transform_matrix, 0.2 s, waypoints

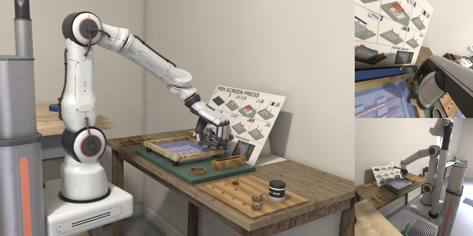R 535 -130 54, 0 -2 -100, 61 -79 2, 6, tips 24 47 155, 25 87 157, 9 62 105, -14 57 94, -31 55 85. Base. Camera -494 -1095 455, 64 74 -20, 76 -65 3
matrix: 0.793 0.610 0.004 0.535 0.610 -0.792 -0.019 -0.130 -0.008 0.017 -1.000 0.054; gripper: 0.006; thumb: 0.024 0.047 0.155; index: 0.025 0.087 0.157; middle: 0.009 0.062 0.105; ring: -0.014 0.057 0.094; little: -0.031 0.055 0.085
base: 0.000 0.000 0.000

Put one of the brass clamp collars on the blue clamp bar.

gripper: 0.002; thumb: 0.024 0.049 0.155; index: 0.026 0.082 0.157; middle: 0.009 0.062 0.106; little: -0.030 0.055 0.085
